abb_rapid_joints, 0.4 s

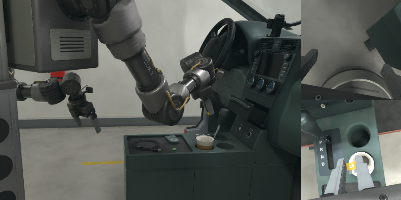R joints 32 2 4 88 -62 -102 96, 629 -273 152, 39 -21 -89, -64 -76 -11, 18. L joints 13 30 -68 126 29 -96 42, 364 151 58, 37 0 -93, 0 -100 0, 110. Torso joints 625. Camera -391 -746 439, 78 59 -22, 61 -79 2
T_ROB_R: MoveAbsJ [31.8,2.1,4.5,88.4,-62.5,-101.9,96.4], vmax, fine, tool0;
T_ROB_R: g_MoveTo 17.9;
T_ROB_L: MoveAbsJ [13.4,29.7,-67.8,125.6,29.3,-96.0,41.6], vmax, fine, tool0;
T_ROB_L: g_MoveTo 110.0;
Set_torso [625.1];

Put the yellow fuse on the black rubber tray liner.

T_ROB_R: MoveAbsJ [25.9,7.1,-17.0,89.2,-62.8,-98.7,115.8], vmax, fine, tool0;
T_ROB_R: g_MoveTo 13.0;
T_ROB_L: MoveAbsJ [13.3,29.7,-67.8,125.5,29.3,-95.8,41.6], vmax, fine, tool0;
